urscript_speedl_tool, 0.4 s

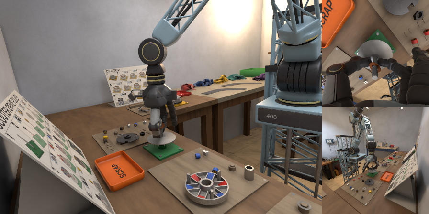R -23 263 629, 0 100 0, 24 0 97, 14, tips 0 -22 157, 30 104 172, 0 15 159, -30 105 171. Base. Camera 321, -2 26 97, 100 9 0

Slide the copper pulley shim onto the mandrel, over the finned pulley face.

speedl(in_tool([0.000, -0.001, -0.019, 0.00, 0.00, 0.00]), a=5)
rq_move(235)
set_thumb([0.000, 0.004, 0.000])
set_index([0.000, 0.000, 0.000])
set_middle([0.000, 0.000, 0.000])
set_ring([0.000, 0.000, 0.000])
set_base([0.000, 0.000, 0.000])
